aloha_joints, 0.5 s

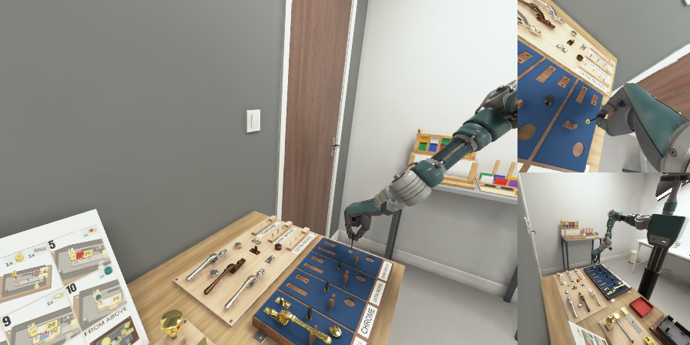R joints 54 98 -103 127 2 -40 95, 342 -391 79, 5 -5 -100, 97 -24 6, 0, tips 15 38 124, 17 53 126, 7 45 62, -10 43 56, -22 42 51. Torso joints 836. Base. Camera 302 313 484, 45 -84 -30, -88 -48 1
[0.940, 1.719, -1.792, 2.222, 0.036, -0.697, 1.662, 0.00, 0.015, 0.038, 0.124, 0.017, 0.053, 0.126, 0.007, 0.045, 0.062, -0.010, 0.043, 0.056, -0.022, 0.042, 0.051, 0.836, 0.000, 0.000, 0.000]

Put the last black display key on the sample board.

[0.931, 1.688, -1.818, 2.193, -0.024, -0.697, 1.716, 0.00, 0.017, 0.048, 0.121, 0.018, 0.042, 0.122, 0.007, 0.045, 0.063, -0.010, 0.044, 0.055, -0.021, 0.041, 0.052, 0.836, 0.000, 0.000, 0.000]
